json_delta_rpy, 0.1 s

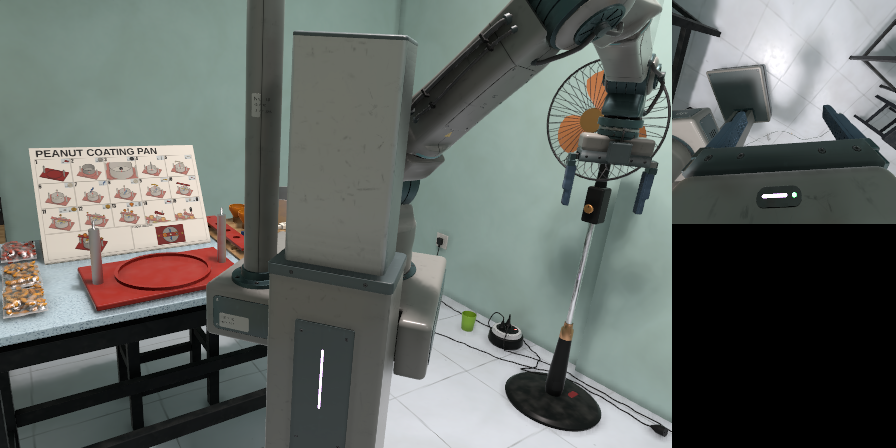R 227 -387 302, 0 0 -100, 0 -100 0, 110. Base. Camera -734 -151 489, 92 25 -29, 28 -96 7

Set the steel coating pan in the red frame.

{"base": {"forward": 11.2, "left": 0.3, "turn_left": 3.7}}
